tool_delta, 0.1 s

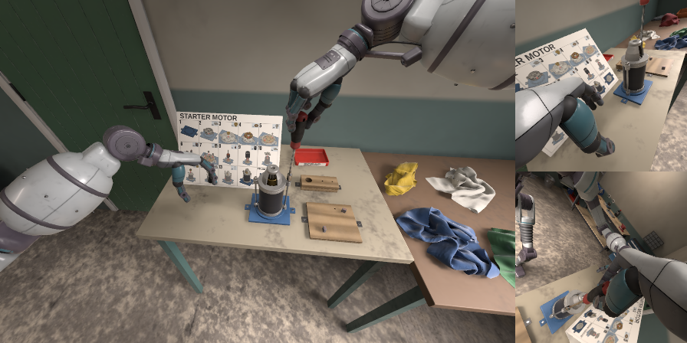R 107 238 427, -15 98 14, -91 -9 -40, 11, tips 22 37 152, 23 82 155, 9 55 79. L -197 482 432, 23 95 -20, -66 0 -75, 84, tips 22 -6 153, 34 -110 155, 9 -110 154. Base. Camera 609, 0 69 73, 100 0 0

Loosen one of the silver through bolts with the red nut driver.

R499500498497502484489t505540483i508459482m500500501 L499500500500500500501t500500500i500500500m500500500 B500500500
